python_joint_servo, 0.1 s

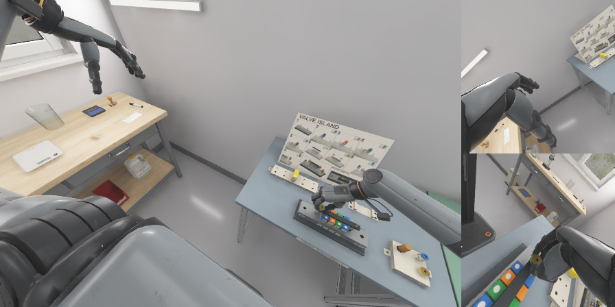R joints 53 54 -66 87 110 -61 -74, 541 -148 109, 1 -1 -100, -23 97 -1, 17, tips 16 30 123, 25 65 124, 6 62 124, -13 40 62. L joints -40 75 85 120 101 -98 11, 330 509 553, 0 0 -100, -100 0 0, 96, tips 17 13 122, 29 -106 123, 6 -107 125, -18 -107 121. Torso joints 816. Base. Camera 118 40 720, 58 35 -73, 51 -86 0
right.servo_j([0.928, 0.939, -1.159, 1.522, 1.912, -1.068, -1.292])
right.gripper.move(0.017)
right.move_thumb(0.016, 0.030, 0.123)
right.move_index(0.025, 0.065, 0.124)
right.move_middle(0.006, 0.062, 0.124)
right.move_ring(-0.013, 0.040, 0.062)
left.servo_j([-0.692, 1.317, 1.481, 2.098, 1.762, -1.706, 0.192])
left.gripper.move(0.096)
left.move_thumb(0.017, 0.013, 0.122)
left.move_index(0.029, -0.106, 0.123)
left.move_middle(0.006, -0.107, 0.125)
left.move_ring(-0.018, -0.107, 0.121)
torso.move(0.816)
base.move(0.000, 0.000, 0.000)

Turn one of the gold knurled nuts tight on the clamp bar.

right.servo_j([0.878, 1.077, -1.213, 1.735, 1.734, -0.743, -0.801])
right.gripper.move(0.004)
right.move_thumb(0.017, 0.030, 0.123)
right.move_index(0.025, 0.066, 0.124)
right.move_middle(0.006, 0.063, 0.124)
right.move_ring(-0.013, 0.040, 0.064)
left.servo_j([-0.693, 1.318, 1.480, 2.098, 1.761, -1.705, 0.192])
